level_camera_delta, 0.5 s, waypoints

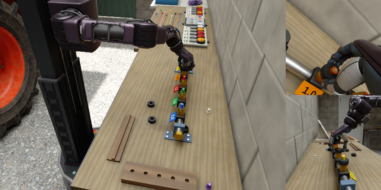R 217 542 960, 0 100 1, 97 0 -26, 27, tips 12 19 104, 20 59 105, 5 59 105, -9 34 51, -18 33 46. Base. Camera 1495, 0 60 80, 100 0 0

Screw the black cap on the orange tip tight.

R500500501499606500485t500503500i500498500m500499500r500500498l500500498 B500500500
